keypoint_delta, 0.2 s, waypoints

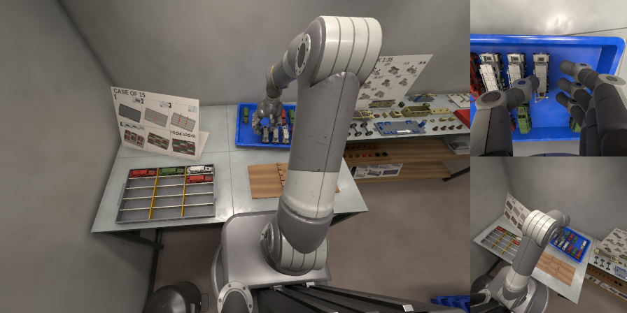R 149 675 603, -4 100 -1, -100 -4 9, 29, tips 0 -27 176, 30 25 178, 0 25 178, -30 25 179. Base. Head -5 57. Camera 770, 0 84 54, 100 0 0

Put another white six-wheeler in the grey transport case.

R514510511498500504506501501t500500500i500500500m500500500r500500500 B500500500
